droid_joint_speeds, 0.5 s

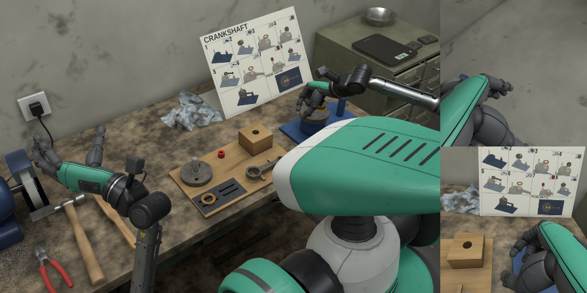R joints 82 99 -62 123 80 -56 67, 490 -359 163, 23 42 -88, 88 -47 1, 14, tips 15 26 124, 16 66 125, 6 43 73, -10 40 66, -21 39 59. L joints 42 33 3 140 -2 -78 117, 506 304 422, 94 -30 17, -29 -95 -11, 96, tips 15 12 123, 21 -106 124, 4 -106 125, -13 -107 122, -28 -104 102. Torso joints 219. Base. Camera -171 461 938, 60 -46 -66, -63 -77 -3

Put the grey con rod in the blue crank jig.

[-0.15, -0.34, -0.01, 0.17, -0.10, 0.05, -0.16, 0.82, 0.000, 0.000, 0.000, 0.000, 0.000, 0.000, 0.000, 0.000, 0.000, 0.000, 0.000, 0.000, 0.000, 0.000, 0.000, 0.00, 0.00, 0.00, 0.00, 0.00, 0.00, 0.00, 0.00, 0.000, 0.000, 0.000, 0.000, 0.000, 0.000, 0.000, 0.000, 0.000, 0.000, 0.000, 0.000, 0.000, 0.000, 0.000, 0.000, 0.000, 0.000, 0.000]
